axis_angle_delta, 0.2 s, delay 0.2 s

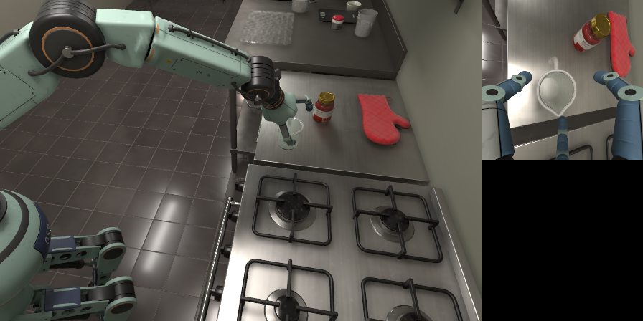R 747 -44 846, 56 19 -81, 46 -88 12, 107, tips 0 -61 147, 54 31 147, -53 30 146. Camera 334 -582 1401, 29 61 -74, 90 -43 0

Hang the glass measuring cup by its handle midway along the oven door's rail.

position: 0.8 0.2 -4.0; rotation: -0.12 -0.99 -0.01 0.2; gripper: 9.5; thumb: 0.0 0.5 0.0; index: -0.6 -0.3 0.0; middle: 0.7 -0.4 0.0
